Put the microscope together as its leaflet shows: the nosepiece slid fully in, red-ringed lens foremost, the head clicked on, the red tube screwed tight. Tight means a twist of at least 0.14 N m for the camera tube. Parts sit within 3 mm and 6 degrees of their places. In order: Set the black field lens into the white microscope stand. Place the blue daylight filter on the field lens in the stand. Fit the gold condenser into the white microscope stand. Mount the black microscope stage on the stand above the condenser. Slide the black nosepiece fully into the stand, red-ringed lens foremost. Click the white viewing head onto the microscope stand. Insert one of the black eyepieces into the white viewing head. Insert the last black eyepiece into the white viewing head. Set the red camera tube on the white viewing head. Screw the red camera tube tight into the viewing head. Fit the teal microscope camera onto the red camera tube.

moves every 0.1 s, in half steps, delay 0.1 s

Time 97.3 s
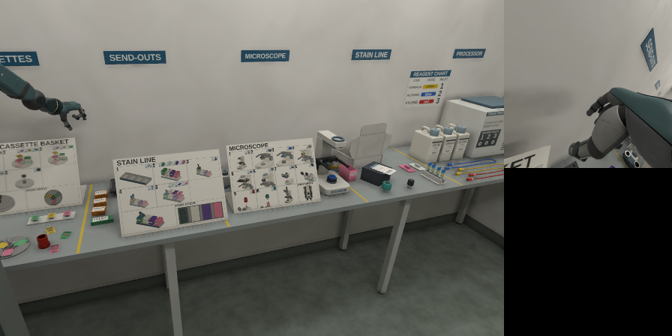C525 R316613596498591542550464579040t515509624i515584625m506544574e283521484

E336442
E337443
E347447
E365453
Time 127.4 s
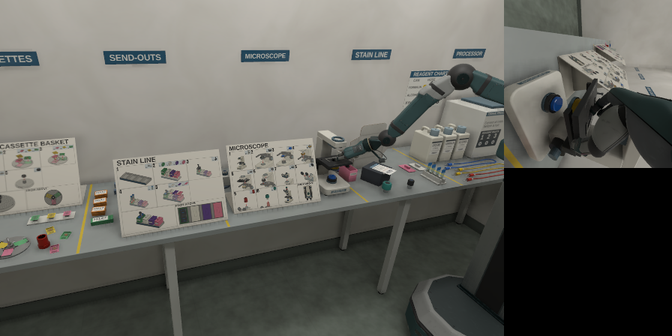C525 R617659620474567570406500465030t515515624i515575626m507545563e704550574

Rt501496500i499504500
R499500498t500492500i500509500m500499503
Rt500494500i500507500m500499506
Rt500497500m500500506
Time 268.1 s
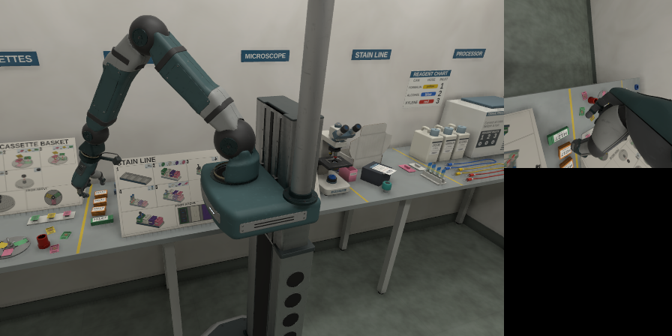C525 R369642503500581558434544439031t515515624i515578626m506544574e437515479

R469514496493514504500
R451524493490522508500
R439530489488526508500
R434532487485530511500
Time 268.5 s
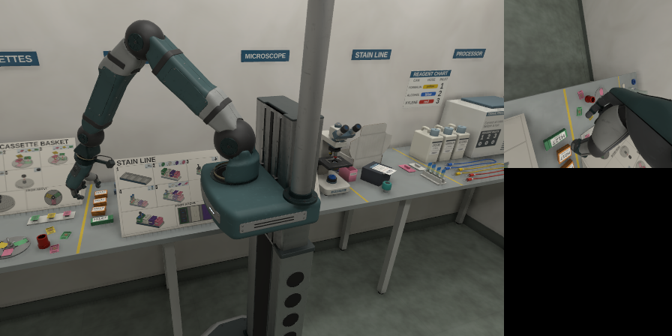C525 R361646503504584553425538446031t515515624i515578626m506544574e431522480

R433532485485532511500
R436532486483532512500
R438532485483530512500
R444532485483530512500
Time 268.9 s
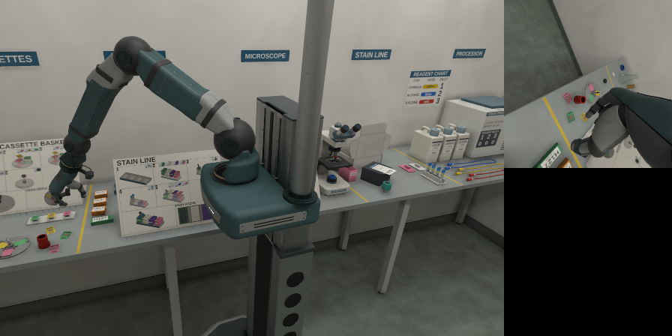C525 R346654499509591540410524464031t515515624i515578626m506544574e423532480

R449532486483530512500
R450532490483530512500
R451532493483530512500
R451534493481532513500
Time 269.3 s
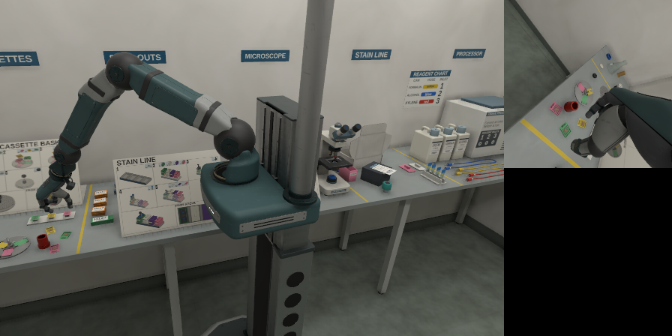C525 R336660497509596527403515480031t515515624i515578626m506544574e417542480

R451536493481532513500
R450536496480530511500
R451536498482528510500
R457534498483526512500
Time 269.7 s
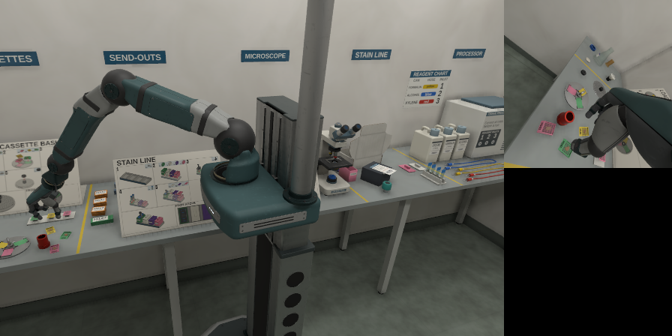C525 R325668495506599512400506502031t515515624i515578626m506544574e412554481

R463528498485522511500
R472520497488516508500
R480514498493512504500
R491508499
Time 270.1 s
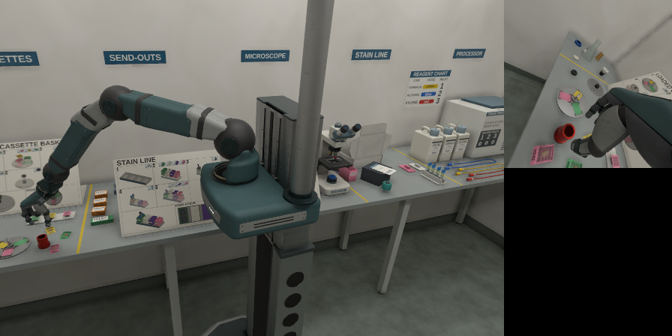C525 R317674494500600501402500517031t515515624i515578626m506544574e410562481

R498502501498502501500
hold
hold
R502516499
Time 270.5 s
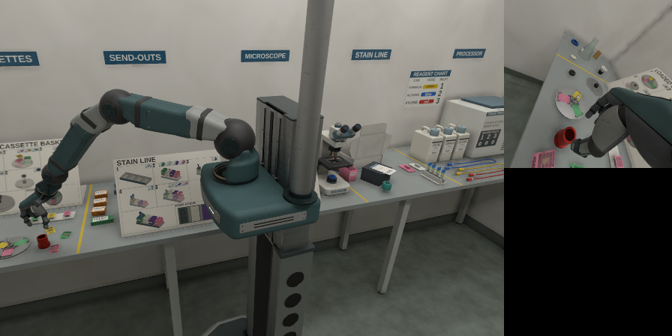C525 R317674494500600500402500518031t515515624i515578626m506544574e410562481

R502532499501500502500
R504542499
R502542499
R502542499
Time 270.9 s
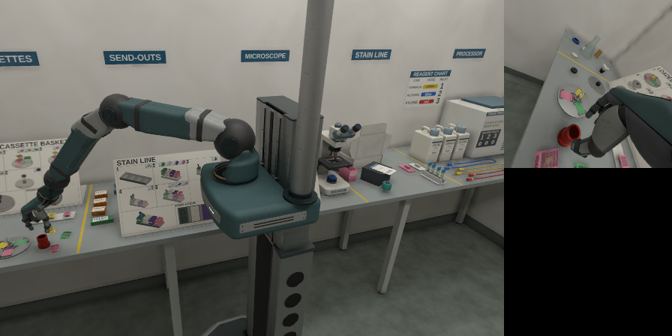C525 R318681494500600500402500518031t515515624i515578626m506544574e409569481

R502538499
R500532500
R500524500
R500514500
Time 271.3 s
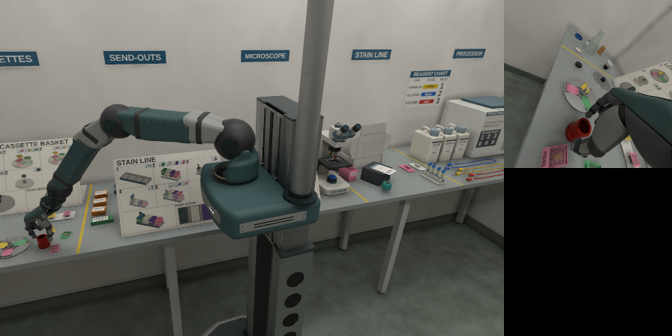C525 R318689494499600500402499518031t515515624i515578626m506544574e409575481

hold
hold
hold
Rt500506500i500494500
hold
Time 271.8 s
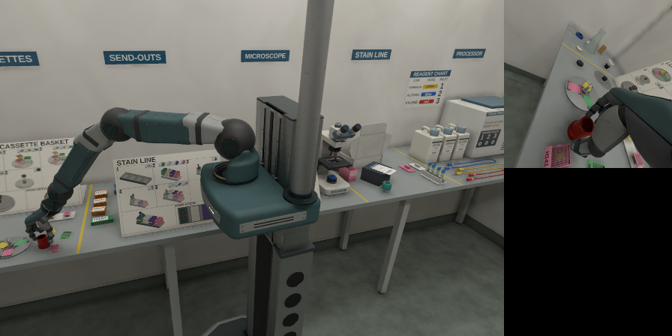C525 R317690494499600500402499518029t515516624i515577626m506544574e409576481

Ri500493500
Rt500504500i500493500
Rt500504500i500493500
Rt500504500i500493499
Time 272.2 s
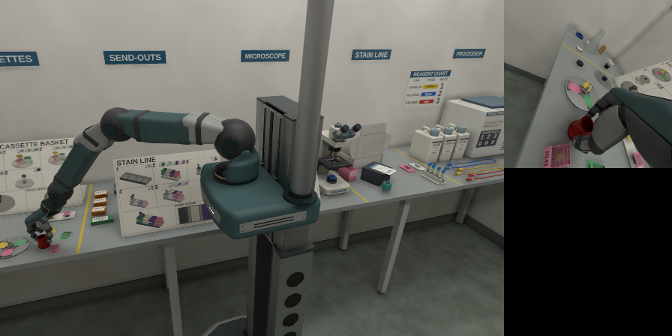C525 R317690494499600500402499518019t515522624i515568626m507544574e409576481

Rt501500500i500497499
Rt501506499i501492498m500500499
Rt501513497i502487496m500500497
Rt501517496i503484495
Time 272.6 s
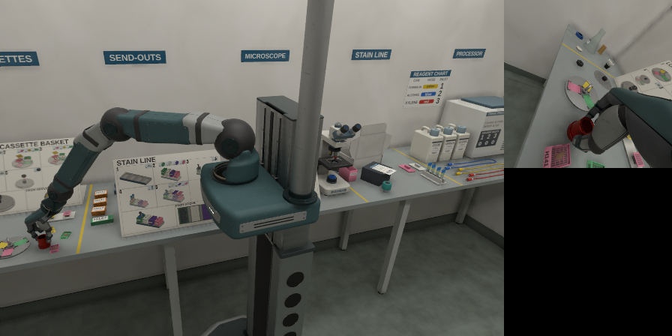C525 R317690494499600500402499518017t515523624i515566625m507544572e409576481

Ri502485496m500500497
Ri502485496m500500497
Rm500500497
Rm500500497
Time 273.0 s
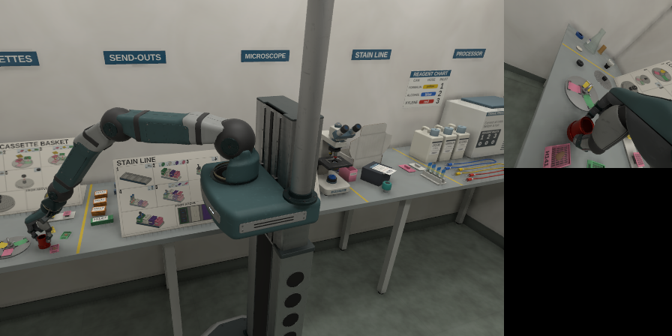C525 R317690494499600500402499518017t515523624i515566625m507544568e409576481

hold
R500488500m500500497
R500468500
R500452500m500500497
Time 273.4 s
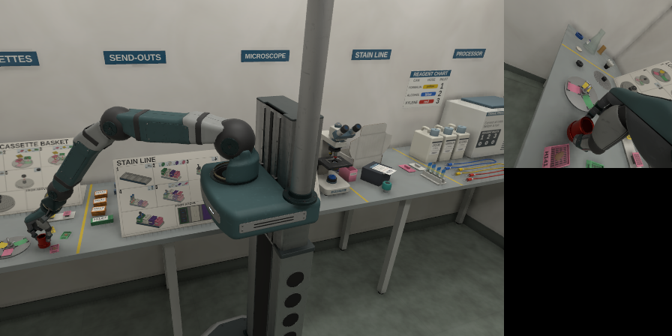C525 R317687494499600500402499518017t515523624i515566625m507544565e409573481

R502444499
R506440506
R514438516500502500500m500501499
R527438535500506500500
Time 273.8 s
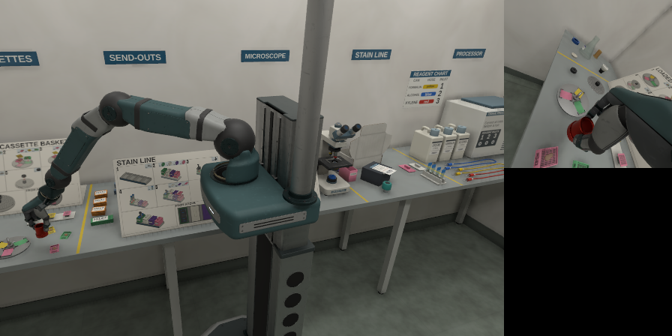C525 R320673496499600500402499520017t515523624i515566625m507545563e411561482

R540436554500510500500
R549434568499512498500
R550434574499514498500
R550436574500514500500
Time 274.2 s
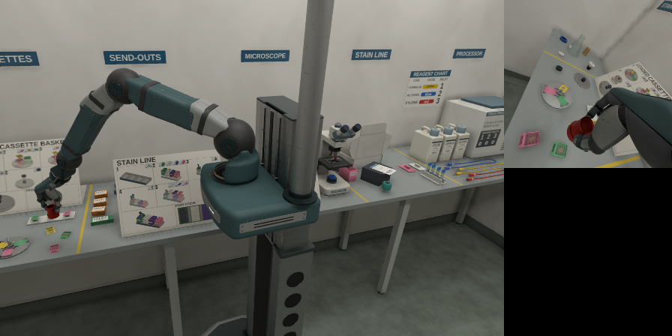C525 R330659510499600500404499529017t515523624i515566625m507545563e417545487

R550436574500514500500
R553434575499514498500
R553434575499514498500
R555434574500516500500
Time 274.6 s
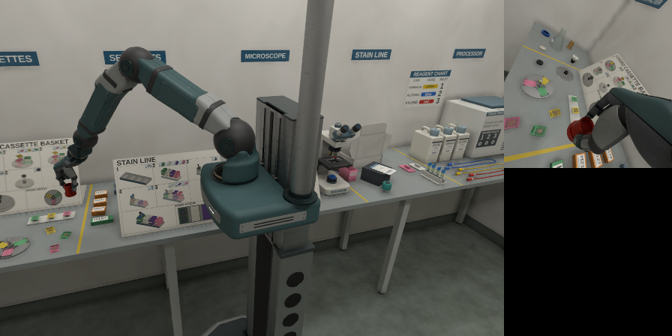C525 R340647524499600500407499538017t515523624i515566625m507545563e426532493

R556436572499516498500
R561438572499516498500
R562440572500516500500
R566440568500516500500
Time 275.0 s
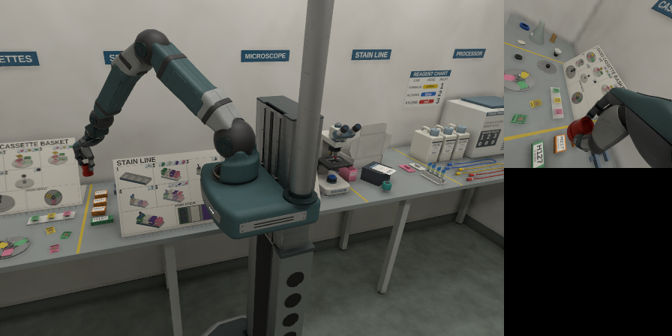C525 R354632541499600500414499550017t515523624i515566625m507545563e437522496

R569442567499516498500
R573444566499516498500
R574446563502516499500
R573450560502516499500
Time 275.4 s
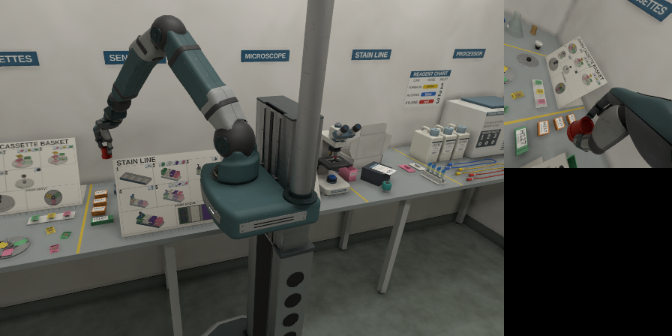C525 R369620554499600501420499560017t515523624i515566625m507545563e448513498

R570458550499516498500
R558468539499512498500
R542478530500508500500
R527488518500506500500
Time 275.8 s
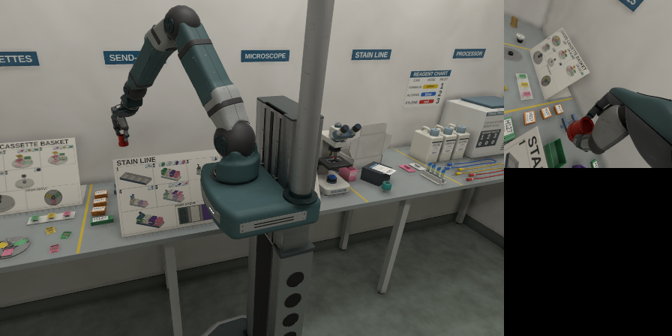C525 R379614561499600500425499566017t515523624i515566625m507545563e456508497

hold
hold
hold
hold
B495500496
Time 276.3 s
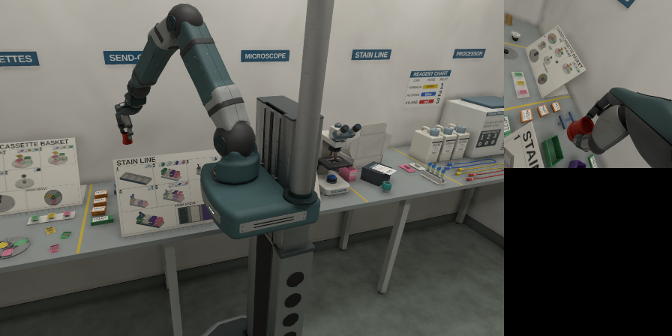C525 R381613562499600500426499567017t515523624i515566625m507545563e457508497

B487500488
B477500479
R505498502 B468501470
R503498501t503516496 B459501461
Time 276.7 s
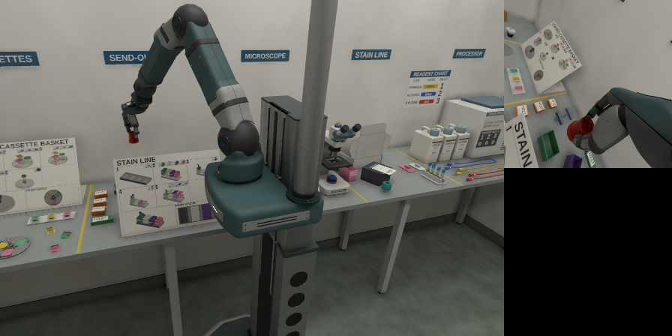C525 R391614569500600500429499570017t515523624i515566625m507545563e467508503

R503498501 B452502455
B446503449
B440503444
B436503442
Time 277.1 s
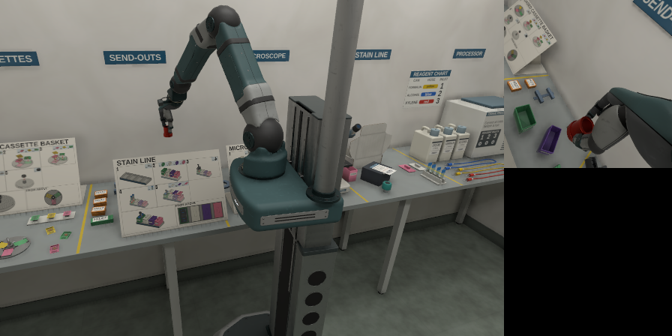C525 R433613594500600501441499581017t516524624i515566625m507545563e494508515

R502498499 B432504438
B431504435
B430504436
B431504437
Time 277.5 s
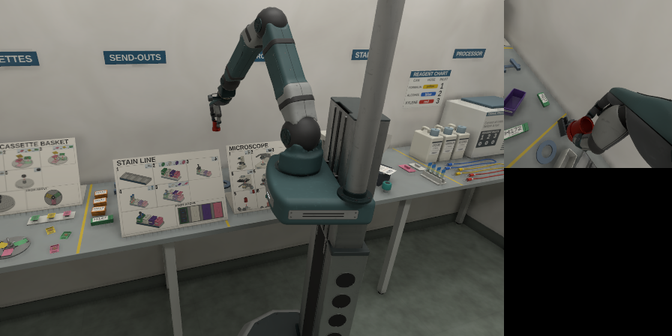C525 R486613614500600501458499591017t516524624i515566625m507545563e531508525

B433504438
B436504441
B441503446
Rt500516496 B446503452
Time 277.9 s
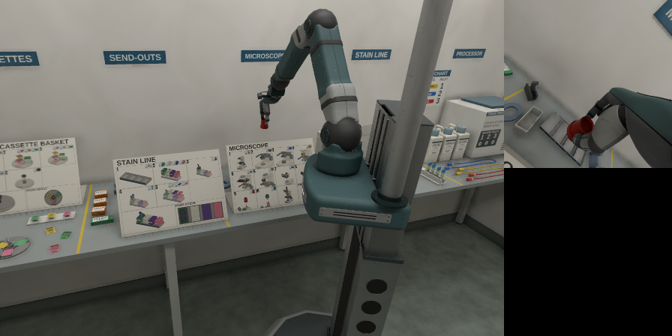C525 R539613623500600501475499597017t516524624i515566625m507545563e567508527

B453502458
B461502465
R497500501 B470502473
B479501481
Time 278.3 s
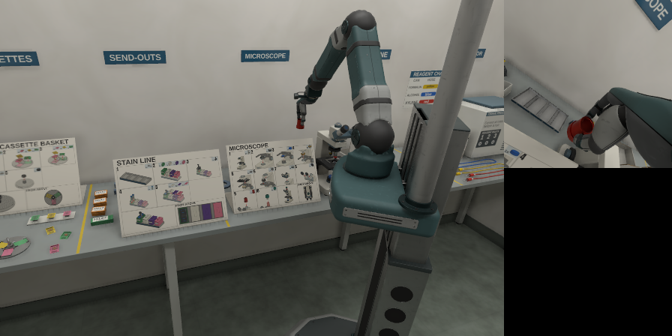C525 R573613624500600501486499599017t515524624i515566625m507545563e590508525

B489501491
R496500500
hold
hold
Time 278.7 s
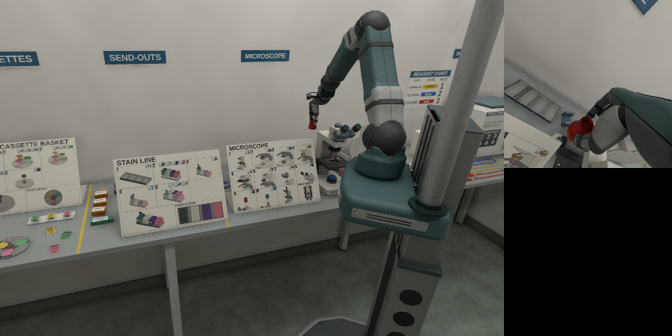C525 R576613623500600501487499599017t515524624i515566625m507545563e593508525

hold
R517490499500504500500 B500500500
R532480498500506500500
R550472497500510500500
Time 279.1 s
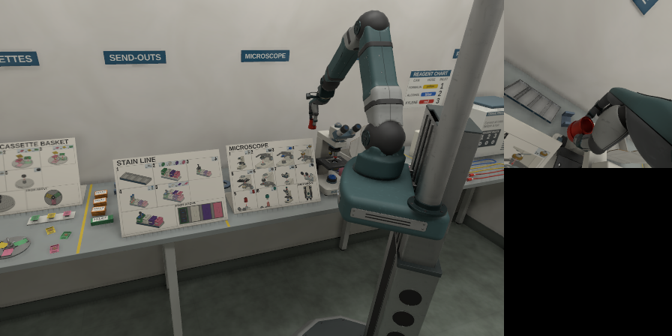C525 R578612623500600501489499599017t515524624i515566625m507545563e594507524

R570466495500514500500
R581464493500516500500
R582464491500516500500
R576470489498514499500
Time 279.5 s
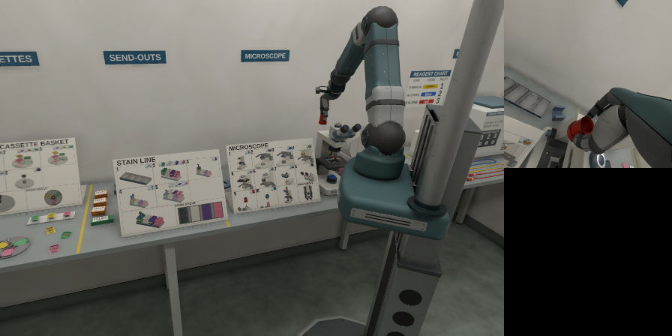C525 R593605622499600501499499600017t515524624i515566625m507545563e599504518

R569476490498512499500
R552486494500510500500
R535494495500506500500
R518498497t503515496
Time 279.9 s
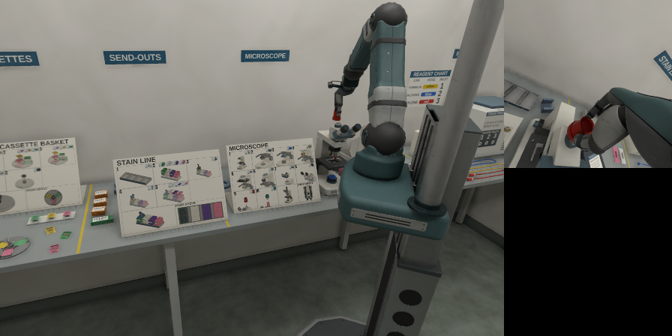C525 R606601620500600501508499600017t515524624i515566625m507545563e602502516

hold
R503500499500500500500
hold
hold
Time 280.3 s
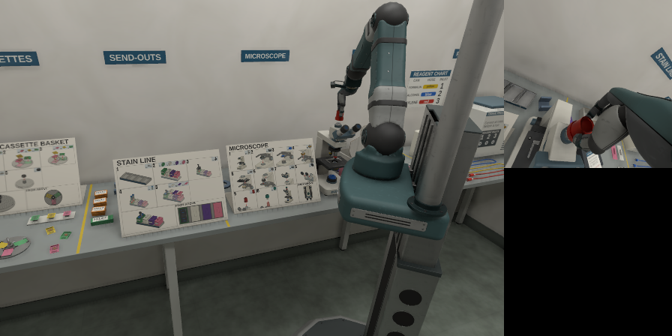C525 R607601620500600500508500600017t516524624i515566625m507545563e602502515

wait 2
R500502500
R500506500
R499510502501498498500
R499510502
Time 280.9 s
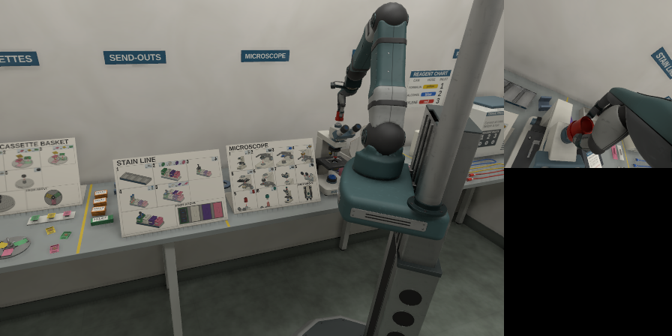C525 R607602620500600501507499600017t516524624i515566625m507545563e602503516

R498510499501498498500
R498510499
R500510500t500516496
R500510500
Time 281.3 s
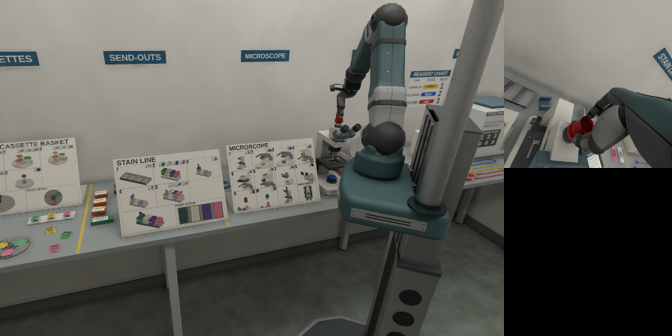C525 R607604620501600501507499600017t516524624i515566625m507545563e602503517

R500510500
R500510500
R500508500
hold
